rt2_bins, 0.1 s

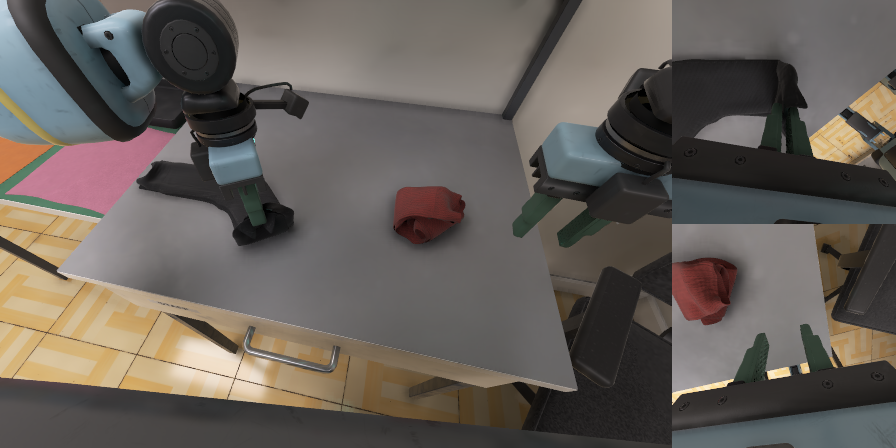R 431 -223 233, 0 0 -100, -19 -98 0, 40. L 460 139 188, -16 -7 -98, -89 -41 17, 7. Base. Head 5 55. Camera 232 6 501, 57 5 -82, 9 -100 0

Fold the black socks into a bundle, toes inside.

0 128 128 128 128 128 128 162 131 130 129 128 131 130 236 128 128 128 128 128
